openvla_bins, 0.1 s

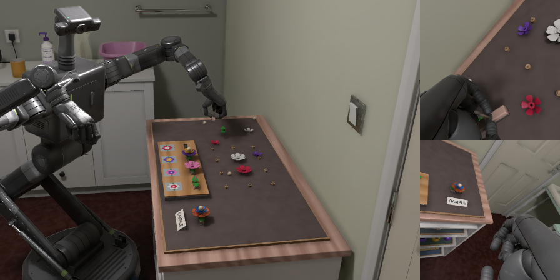R -373 14 1416, -2 90 44, 89 21 -40, 14, tips 17 27 106, 18 67 108, 6 43 74, -10 40 66, -21 39 60. L 15 -90 2007, -18 85 50, -98 -15 -9, 2, tips 18 -34 106, 19 -58 108, 7 -45 63, -10 -43 56, -22 -42 50. Base. Camera 893, 2 -90 -43

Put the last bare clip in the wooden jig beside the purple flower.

128 128 128 128 128 128 36 128 128 128 128 128 128 128 128 128 128 128 128 128 128 128 115 134 116 130 123 129 0 128 128 128 128 128 128 128 128 128 128 128 128 128 128 128 128 128 128
